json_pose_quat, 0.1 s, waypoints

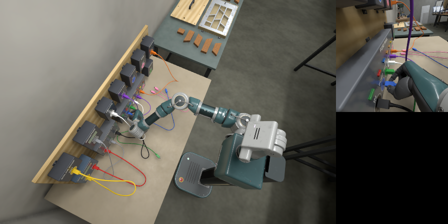R 702 -102 89, 66 -13 -74, -20 -98 -1, 1, tips 13 35 124, 16 57 125, 7 45 63, -10 43 56, -22 42 51. Base. Camera 378 265 1211, 7 -40 -91, -93 -37 9
{"arm": {"position": [0.702, -0.102, 0.089], "rotation": [0.033, 0.927, -0.095, 0.360], "gripper": 0.001, "thumb": [0.013, 0.035, 0.124], "index": [0.016, 0.057, 0.125], "middle": [0.007, 0.045, 0.063], "ring": [-0.010, 0.043, 0.056], "little": [-0.022, 0.042, 0.051]}, "base": [0.000, 0.000, 0.000]}

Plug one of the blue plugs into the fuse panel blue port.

{"arm": {"position": [0.710, -0.097, 0.089], "rotation": [0.040, 0.923, -0.115, 0.366], "thumb": [0.021, 0.076, 0.100], "index": [0.026, 0.015, 0.098], "middle": [0.007, 0.045, 0.062], "ring": [-0.010, 0.042, 0.056], "little": [-0.021, 0.041, 0.052]}}
